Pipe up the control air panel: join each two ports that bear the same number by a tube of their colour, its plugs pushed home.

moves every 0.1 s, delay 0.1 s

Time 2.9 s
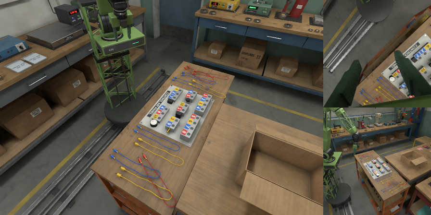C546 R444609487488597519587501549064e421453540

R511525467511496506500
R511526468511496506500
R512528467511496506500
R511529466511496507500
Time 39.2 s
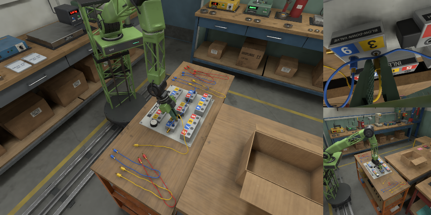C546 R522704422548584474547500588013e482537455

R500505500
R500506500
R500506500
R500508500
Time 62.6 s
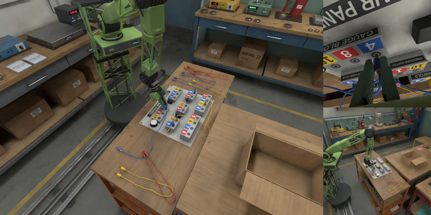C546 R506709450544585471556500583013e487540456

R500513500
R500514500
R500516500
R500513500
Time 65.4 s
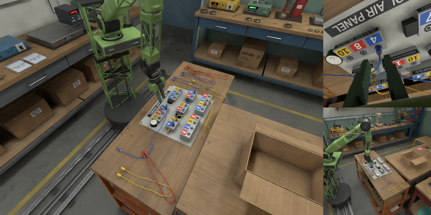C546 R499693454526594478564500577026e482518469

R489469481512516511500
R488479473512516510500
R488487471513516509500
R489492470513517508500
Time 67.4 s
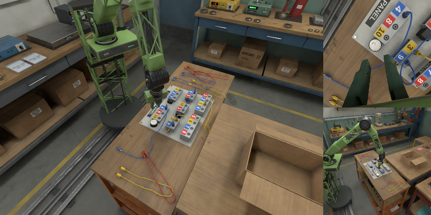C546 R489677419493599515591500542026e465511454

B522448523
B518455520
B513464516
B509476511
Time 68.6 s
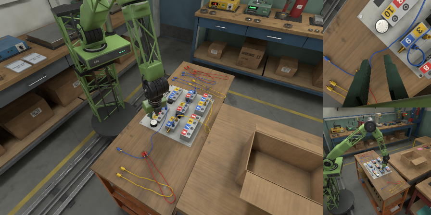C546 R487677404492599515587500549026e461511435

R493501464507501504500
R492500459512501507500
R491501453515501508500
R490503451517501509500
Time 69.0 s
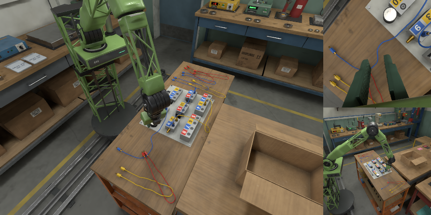C546 R485677388485595527588501548026e458519426

R490510456517501509500
R492518462517501509500
R493523470516500509500
R494527478516499509500
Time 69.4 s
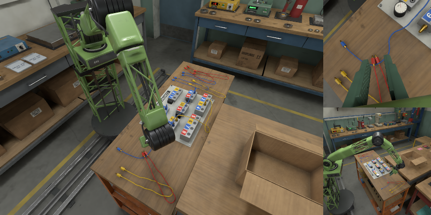C546 R481682369473583550588501547026e457542408

R495529484516499508500
R495531488516499508500
R496532491515499508500
R497531493513499506500
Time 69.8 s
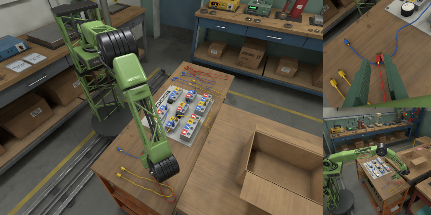C546 R479694362463565566588501548026e460572396

R498531494509500504500
R499525496505500503500
R500513498
hold
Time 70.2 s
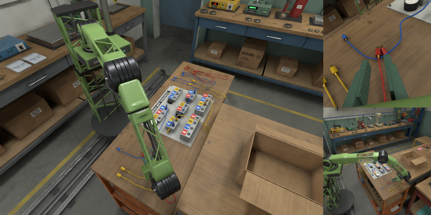C546 R478706360459554573587500549026e461596392

hold
hold
R495506508499501499487
R490511516498501498500
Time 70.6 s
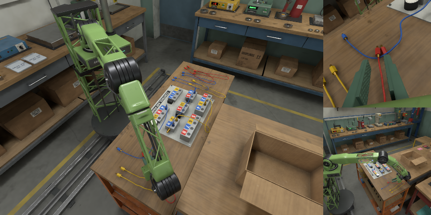C546 R478706360459555573587500549026e461598391

R489514518497502498500
R492517515497502499500
R494516510498501499500
R497513505
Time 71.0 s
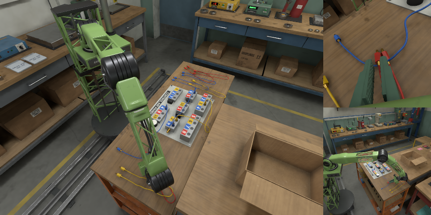C546 R474713367462558572589500546013e460592392

R498508502
hold
hold
R500499500500500500494
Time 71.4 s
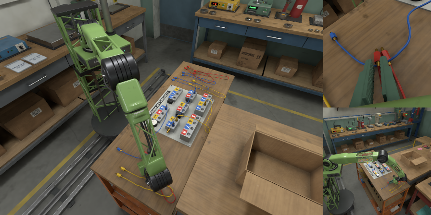C546 R473715368463559572589500546013e459593391

R501500500
hold
hold
hold
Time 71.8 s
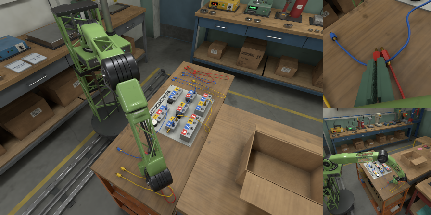C546 R473715368463559572589500546004e460593391

hold
hold
R497499499
R495499498
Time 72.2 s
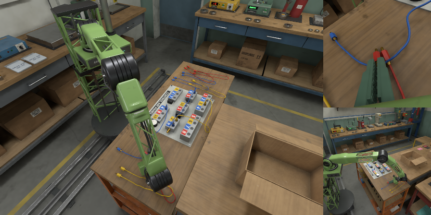C546 R473715368463559572589500546004e460593391

R493499496
R493500496
R492500496
R493501497
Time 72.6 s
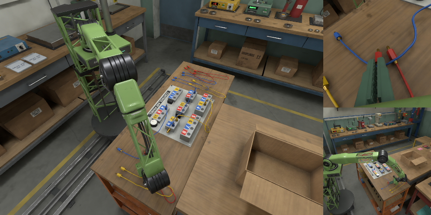C546 R470715366463559572589500546004e458593390

R496501498
R499500499500500500520
hold
R501497499
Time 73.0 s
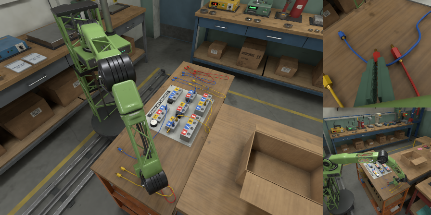C546 R469715366463559572589500546009e456593390

R501494499
R501492500
R501495500
hold
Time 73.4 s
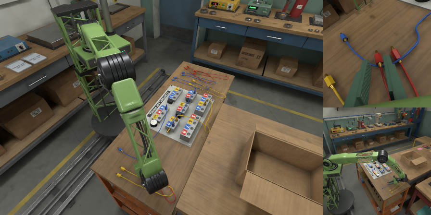C546 R469713365463559572589500546024e456592390

hold
hold
R497502505498498499500
R495506510496495498500
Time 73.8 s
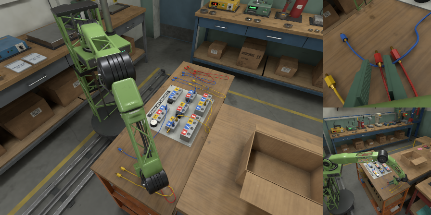C546 R469713365463559572588500547024e456591390

R496508510496495498500
R497509506497496499500
R498506502
hold
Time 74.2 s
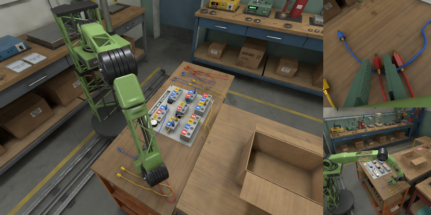C546 R467716369459563566585500552024e458587392

R500500500500499500500
R500500500500499500476
hold
hold
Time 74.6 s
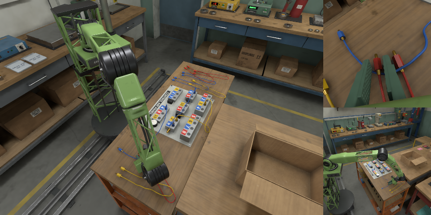C546 R467716369459563566585500553017e458587392

hold
hold
hold
hold
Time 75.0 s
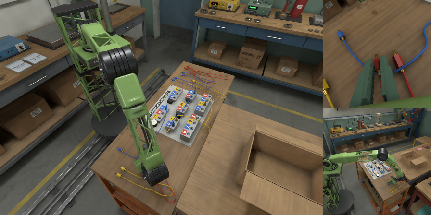C546 R467717369459563566585500553013e458587392

hold
R501485500
R502470500498500499500
R503463500492500496500
R505466499486499492500
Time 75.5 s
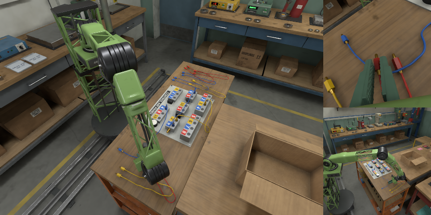C546 R467710369459564565585500553012e458581393

R508465499482499490500
R511463499480499490500
R519467502480497489500
R527472506481496489500
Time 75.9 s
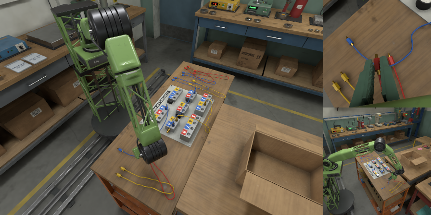C546 R471695369469583546584502554012e456552402

R533479510482495489500
R537485512482495489500
R540490513483494488500
R541493514484494488500
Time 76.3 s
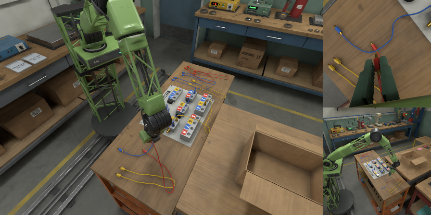C546 R484686373482596519581503559012e459530417

R540496514485494488500
R542498515485494487500
R542499515486495487500
R542499515486495487500
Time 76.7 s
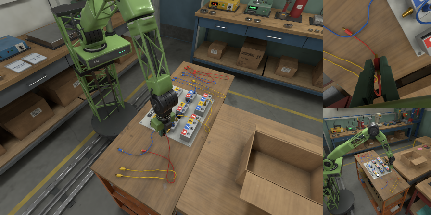C546 R502684380499600496575503566012e466521429

R542502516487494487500
R542505516488494487500
R541508515488495487500
R540511516489495486500
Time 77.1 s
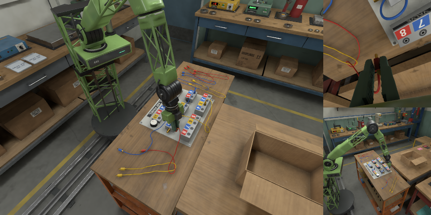C546 R520684387520596478570502571012e474519437

R536518515490496487500
R530525512492497489500
R520529509495498493500
R511527504
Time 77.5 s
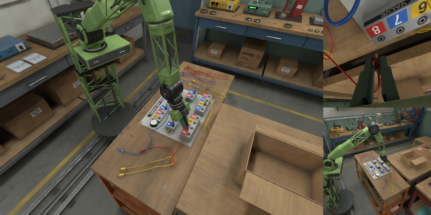C546 R535691393538586467566500575012e484527440

R503518501
hold
R500501501
hold
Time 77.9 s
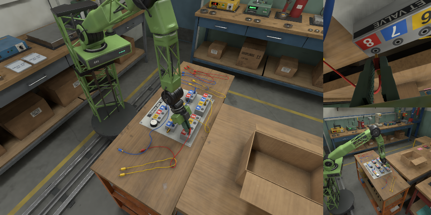C546 R538699394541584465566499576012e488535438

hold
R500503500
R500506500
R500508500
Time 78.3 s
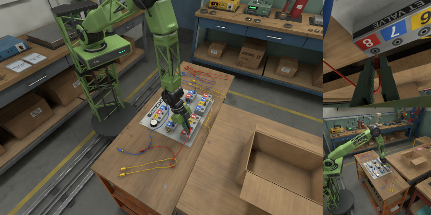C546 R538700395541585465566499576012e489535438

R500508500
R500510500
R500513500
R500514500
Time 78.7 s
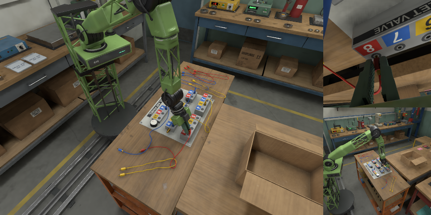C546 R538703395541584465566499575012e490538437

R500515500
R500513500
R500512501
R500506501
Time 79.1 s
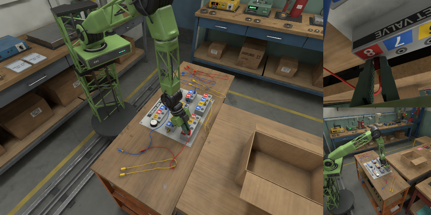C546 R538704395542583464566500575012e491540437

R500500500
R500498500
hold
hold
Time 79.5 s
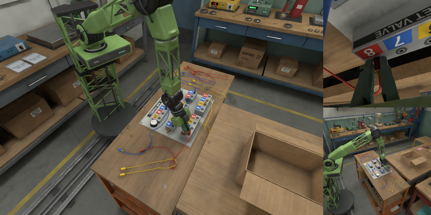C546 R538704395541585466566499575012e490539437

R500500500
hold
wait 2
R500500500500500500513
hold
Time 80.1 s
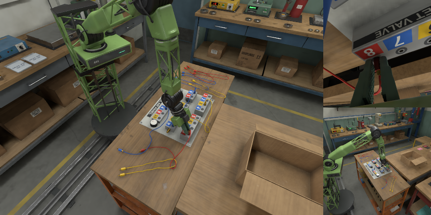C546 R538704395541585465566499575012e490539437

hold
hold
R498496502
R493484506
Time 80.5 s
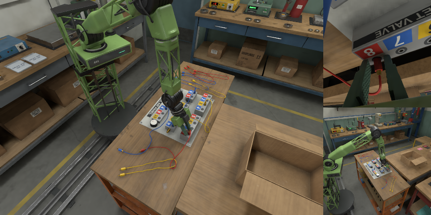C546 R538704395541585466566499576026e490539437

R487472509501499503500
R480463508504496508500
R472460504507495513500
R462461495508495516500
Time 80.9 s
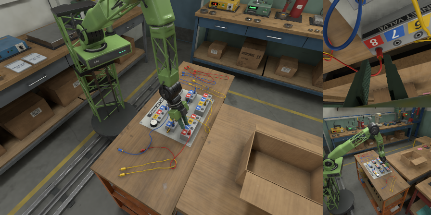C546 R531692398535589470563502578026e485528441

R453468488509496518500
R445479483511498520500
R440488480512499521500
R439494479512499521500
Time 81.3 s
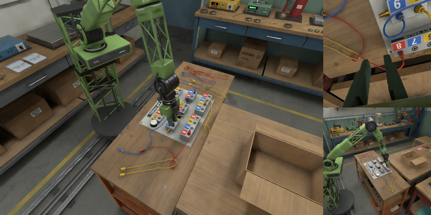C546 R510679392511598484558507581026e471514441

R439498479513499521500
R440500481513500521500
R441504482513500521500
R444510483514500521500
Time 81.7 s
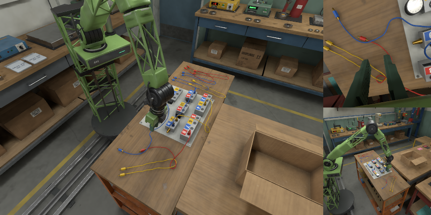C546 R485678383481598502554509583026e462516431

R449515484515500521500
R453521486515500520500
R458525488515499520500
R462529490515499519500
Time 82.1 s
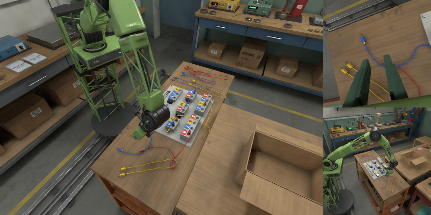C546 R463685377454586522552507585026e459531417

R468532492515499519500
R472534494515499519500
R478535495514499517500
R484533496509499512500
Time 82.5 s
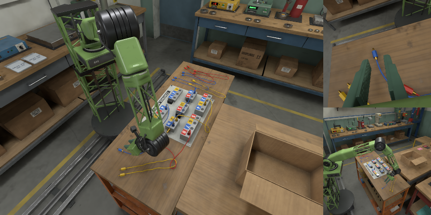C546 R450699373432563538549501587026e461557403

R489526497505499507500
R494514499
hold
hold
